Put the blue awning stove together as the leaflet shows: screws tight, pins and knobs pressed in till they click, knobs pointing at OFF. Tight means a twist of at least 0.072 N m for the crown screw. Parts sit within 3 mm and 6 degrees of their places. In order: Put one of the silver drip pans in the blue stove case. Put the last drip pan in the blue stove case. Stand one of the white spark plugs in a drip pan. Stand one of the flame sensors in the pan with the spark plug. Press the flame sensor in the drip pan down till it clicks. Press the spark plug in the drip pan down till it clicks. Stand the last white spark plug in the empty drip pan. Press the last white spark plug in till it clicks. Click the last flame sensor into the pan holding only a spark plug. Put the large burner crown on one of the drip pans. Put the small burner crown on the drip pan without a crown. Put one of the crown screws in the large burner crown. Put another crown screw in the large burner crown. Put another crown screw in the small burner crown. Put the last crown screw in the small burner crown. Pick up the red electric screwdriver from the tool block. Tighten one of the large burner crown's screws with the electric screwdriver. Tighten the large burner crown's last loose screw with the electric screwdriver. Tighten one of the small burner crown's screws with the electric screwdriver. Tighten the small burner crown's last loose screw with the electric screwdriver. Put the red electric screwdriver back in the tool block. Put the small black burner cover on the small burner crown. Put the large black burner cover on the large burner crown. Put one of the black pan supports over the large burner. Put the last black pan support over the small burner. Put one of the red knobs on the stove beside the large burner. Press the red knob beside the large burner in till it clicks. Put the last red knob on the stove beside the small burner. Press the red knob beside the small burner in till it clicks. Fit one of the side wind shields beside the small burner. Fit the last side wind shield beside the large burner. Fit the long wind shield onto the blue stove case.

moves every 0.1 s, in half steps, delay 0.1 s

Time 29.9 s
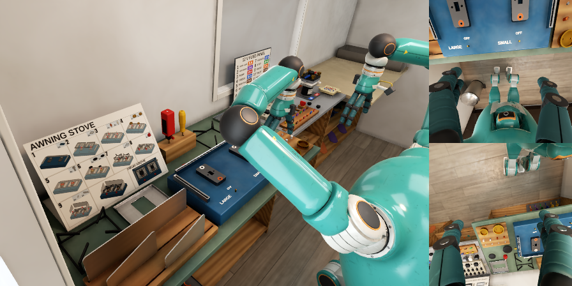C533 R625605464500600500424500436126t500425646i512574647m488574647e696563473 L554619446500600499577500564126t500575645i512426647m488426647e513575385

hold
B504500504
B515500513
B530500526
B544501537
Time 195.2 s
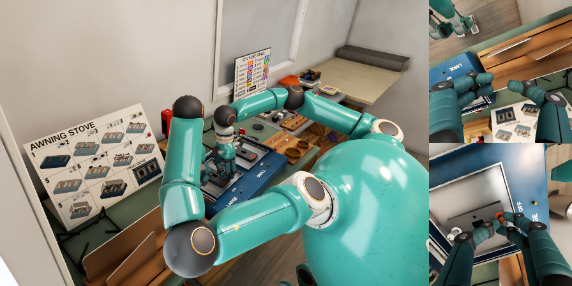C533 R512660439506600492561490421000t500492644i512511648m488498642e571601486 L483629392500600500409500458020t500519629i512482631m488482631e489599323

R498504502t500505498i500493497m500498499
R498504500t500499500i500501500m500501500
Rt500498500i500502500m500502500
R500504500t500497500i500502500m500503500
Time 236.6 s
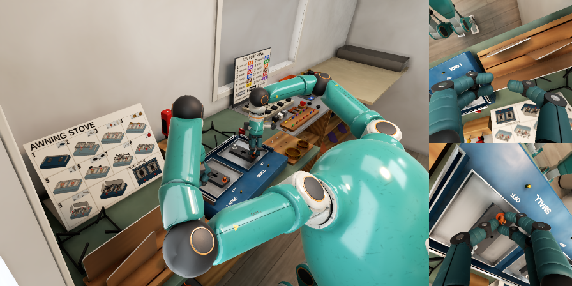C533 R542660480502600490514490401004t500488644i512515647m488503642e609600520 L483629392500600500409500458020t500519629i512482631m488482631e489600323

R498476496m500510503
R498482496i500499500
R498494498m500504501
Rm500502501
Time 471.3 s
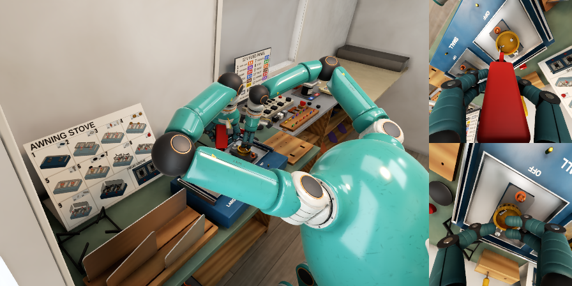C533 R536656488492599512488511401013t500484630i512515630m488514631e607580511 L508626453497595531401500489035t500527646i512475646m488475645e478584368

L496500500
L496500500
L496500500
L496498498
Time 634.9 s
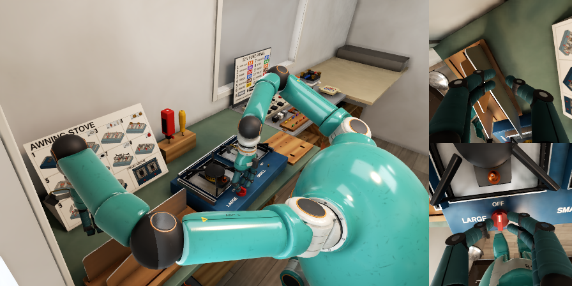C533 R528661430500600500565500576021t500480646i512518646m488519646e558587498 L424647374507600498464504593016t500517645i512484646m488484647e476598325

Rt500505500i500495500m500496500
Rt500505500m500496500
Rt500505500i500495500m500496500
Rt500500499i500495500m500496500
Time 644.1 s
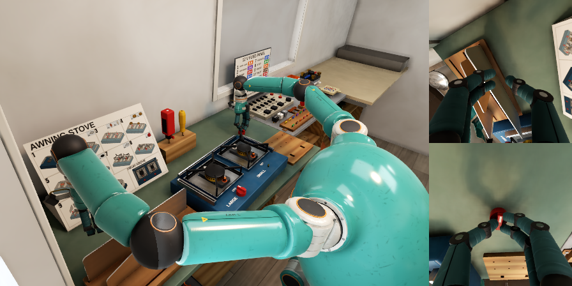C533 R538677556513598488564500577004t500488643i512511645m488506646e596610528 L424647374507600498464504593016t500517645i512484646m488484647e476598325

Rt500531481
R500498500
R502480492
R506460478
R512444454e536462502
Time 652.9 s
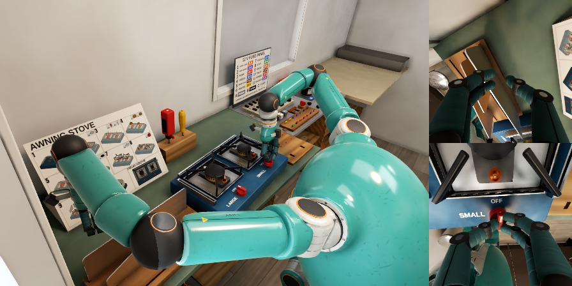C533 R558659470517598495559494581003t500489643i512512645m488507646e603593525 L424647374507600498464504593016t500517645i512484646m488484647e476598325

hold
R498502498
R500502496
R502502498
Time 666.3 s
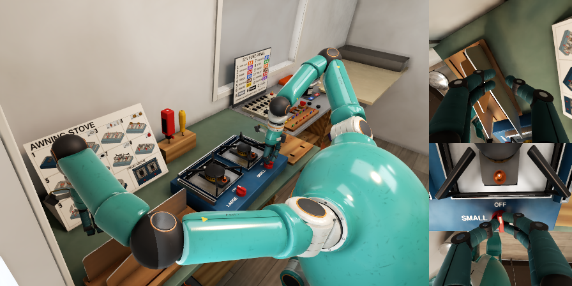C533 R558662470500600500557500582004t500490643i512510646m488512646e609574517 L424647375507600498464504593016t500517645i512484646m488484647e476598325

R500500500500512500500
R500500500500512500500
hold
hold
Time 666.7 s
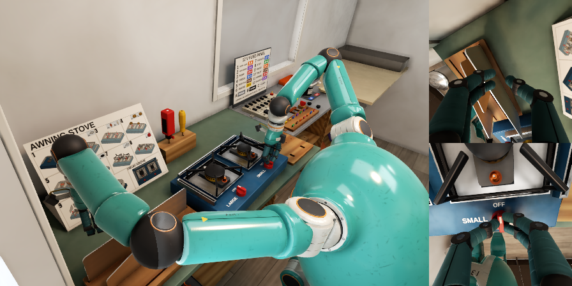C533 R558662470500600500565500576004t500490643i512510646m488512646e609574517 L424647375507600498464504593016t500517645i512484646m488484647e476598325

hold
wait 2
R500506498e494482488
R500512498e490464476
R500516498t500522487i500480490m500481491e488462474
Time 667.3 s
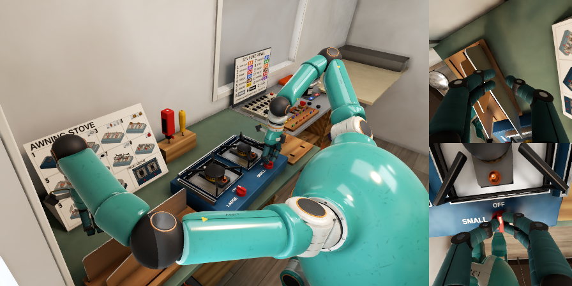C533 R558662470500600500565500576004t500490643i512510646m488512646e609572516 L424647375507600498464504593016t500517645i512484646m488484647e476598325

R500520500t500525485i500477488m500479490e486470476
R498524502t500528482i500476487m500475487e484480484
R498526502t500530480i500475487e484492492
R500528502m500475488
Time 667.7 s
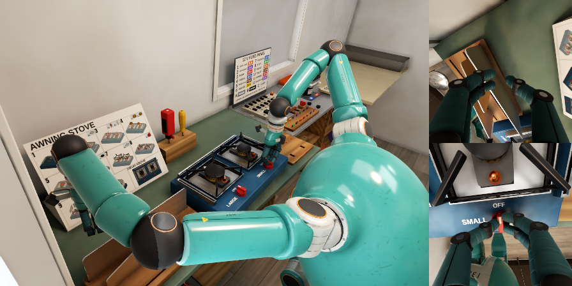C533 R558662469501600501565499576004t500490643i512510645m488511645e607565511 L424647374507600498464504593016t500517645i512484646m488484647e476598325

Rt500529481
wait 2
R500516500t500516492i500487495m500487495
R500506500t500501500i500499500m500499500e504516516
R500504500t500498500i500501500m500501500
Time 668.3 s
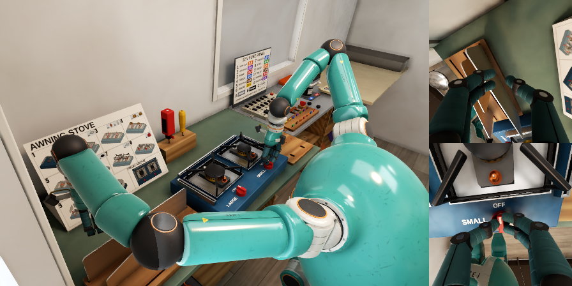C533 R558662469501600501565499576004t500490643i512510645m488511644e607564510 L424647374507600498464504593016t500517645i512484646m488484647e476598325

R500504500t500498500i500503500m500503500
Ri500502500m500502500
Rt500499500
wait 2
R496478496500502500500i500500501m500500501e510508508
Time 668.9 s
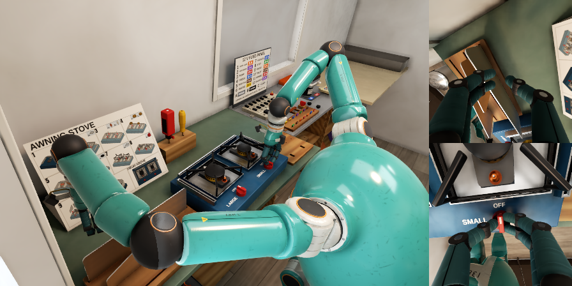C533 R558662469500600500565500576008t500487643i512512644m488513644e608566512 L424647374507600498464504593016t500517645i512484646m488484647e476598325

R490454488500508500500e512512512
R470450470500520498500t500501500i500499500m500499500e474504500
R448462452500532496500t500498501i500502500m500501500e432496486
R436476440500538496500t500497502i500504501m500502501e410500480
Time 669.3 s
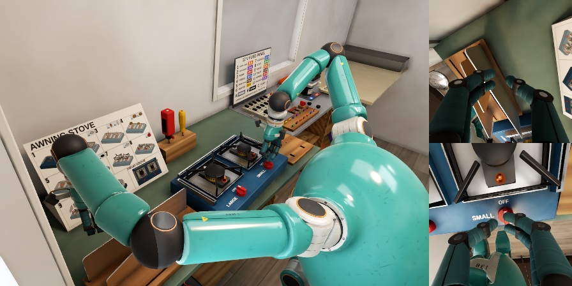C533 R555655466500600501571499571009t500487643i512512645m488514645e607568513 L424647375507600498464504593016t500517645i512484646m488484647e476598325

R434482438500540496500t500496502e404510478
R436486438498538496500t500497501i500503501m500502501e406518478
R436488438498538498500t500498501e408526474
R434486438500538498500t500498500e416520464
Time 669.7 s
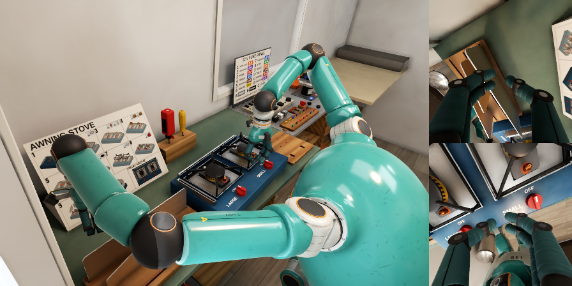C533 R541650453504600500588497548015t500484645i512516646m488515646e586569508 L424647374507600498464504593016t500517645i512484646m488484647e476598325

R434486438500540498500
R434486438500540498500t500499500m500501500
R434484438500538498500
R434484438498536498500
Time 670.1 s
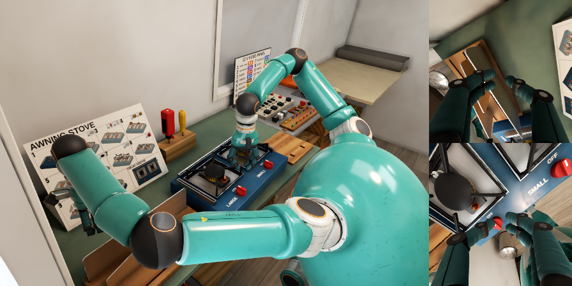C533 R527647439506600499598495519017t500482645i512516646m488516646e569571497 L424647374507600498464504593016t500517645i512484646m488484647e476598325

R434484438498538498500e452492430
R436486438500538498500
R436486438500538498500
R434484438500538498500
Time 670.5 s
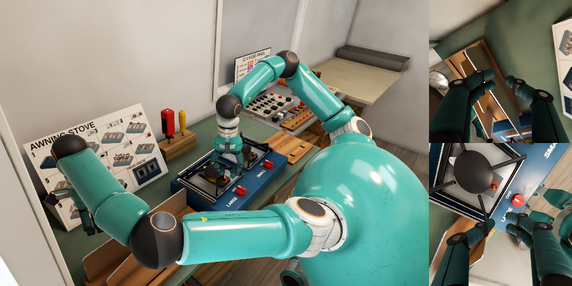C533 R513644424508600497599492491018t500482645i512516646m488517646e558570482 L424647375507600498464504593016t500517645i512484646m488484647e476598325

R434484438498538498500
R436486440498538498500
R434484440500538500500
R434484438500538500500
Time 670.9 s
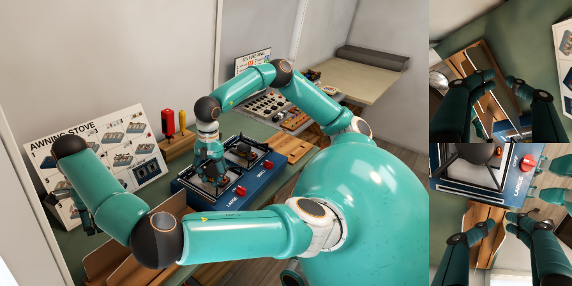C533 R499641410510599494592489462018t500482645i512516646m488517646e549573465 L424647375507600498464504593016t500517645i512484646m488484647e476598325

R438484440498536498500
R446486448498530498500
R458488460500524500500
R476494478500514502500
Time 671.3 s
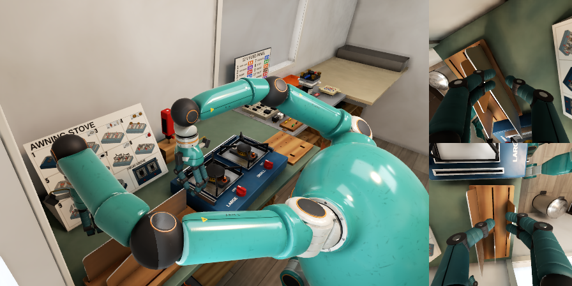C533 R486638397510599492579487440018t500482645i512516646m488517646e542580444 L424647374507600498464504593016t500517645i512484646m488484647e476598325

hold
hold
hold
hold
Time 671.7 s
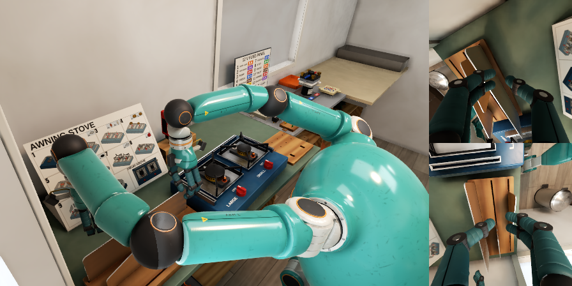C533 R483638394509599492575487435018t500482645i512516646m488517646e541583439 L424647375507600498464504593016t500517645i512484646m488484647e476598325

R506516486
R512536472
R516552462500498500500
R518558458500496500500
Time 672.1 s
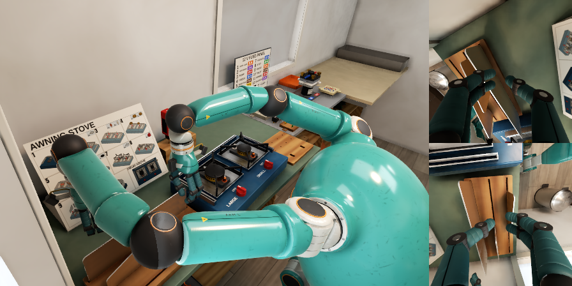C533 R484641391509599492575488435018t500482645i512516646m488517646e541584439 L424647375507600498464504593016t500517645i512484646m488484647e476598325

R518556462
R514552470500498500500e498510488
R510548482
R506544490
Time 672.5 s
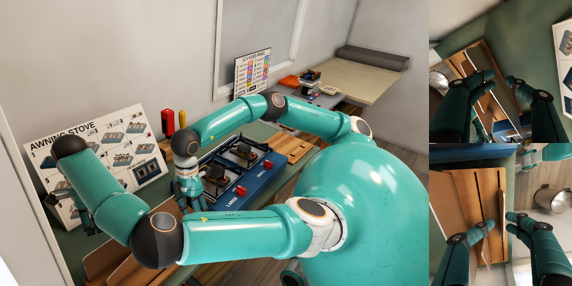C533 R488653383509599492576488436018t500482645i512516646m488517646e540587436 L424647374507600498464504593016t500517645i512484646m488484647e476598325

R504542496
R502536496
R502520498
hold
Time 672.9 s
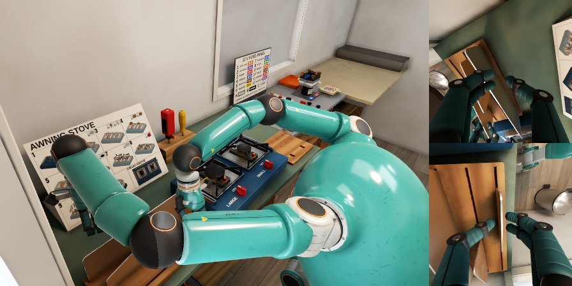C533 R490662382509599492576488437018t500482645i512516646m488517646e539590436 L424647375507600498464504593016t500517645i512484646m488484647e476598325

R500500500
hold
Rt500504500i500497500m500497500
Rt500505500i500496500m500496500
hold
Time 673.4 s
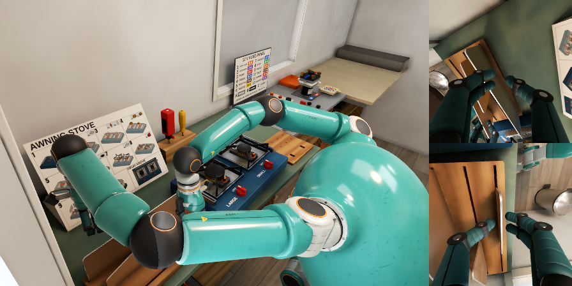C533 R490663382509599492576488437015t500483645i512515646m488516646e539590436 L424647374507600498464504593016t500517645i512484646m488484647e476598325

Rt500505500i500496500m500496500
Rt500505500i500496500m500496500
Rt500505500i500496500m500496500
Rt500505500i500496500m500496500
